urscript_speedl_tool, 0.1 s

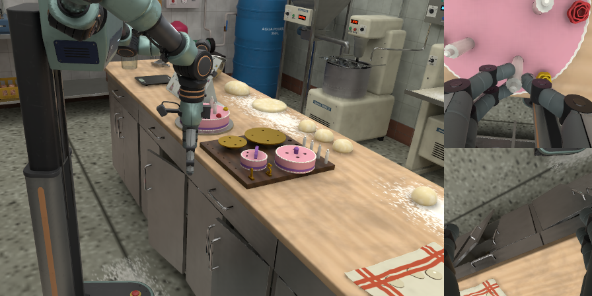R -54 460 957, 0 100 0, -7 0 100, 126, tips 0 -75 146, 12 74 147, -12 74 147. L -70 593 1810, -3 100 5, 48 5 -88, 4, tips 0 11 145, 12 -11 146, -12 -10 146. Base. Camera 727, 2 41 91, 100 -6 0

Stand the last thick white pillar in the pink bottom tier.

speedl(in_tool([-0.001, -0.003, 0.001, 0.00, 0.00, 0.00]), a=5) # right
rq_move(0) # right
set_thumb([0.000, 0.000, 0.000]) # right
set_index([0.000, 0.000, 0.000]) # right
set_middle([0.000, 0.000, 0.000]) # right
speedl(in_tool([0.000, -0.004, 0.004, 0.00, 0.00, 0.00]), a=5) # left
rq_move(255) # left
set_thumb([0.000, -0.017, -0.009]) # left
set_index([0.000, 0.028, -0.015]) # left
set_middle([0.000, 0.019, -0.014]) # left
set_base([0.000, 0.000, 0.00])
